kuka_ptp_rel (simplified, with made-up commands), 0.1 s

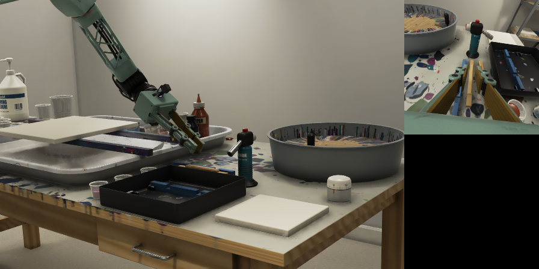R joints -3 72 69 116 -67 -44, 980 -237 881, -4 -83 -56, -100 3 1, 23. Torso joints 224. Base. Camera -361 -1372 1236, 76 62 -18, 63 -78 -4

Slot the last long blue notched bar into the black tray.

PTP_REL {A1 -0.33, A2 0.68, A3 -1.98, A4 0.65, A5 -0.76, A6 -1.12}
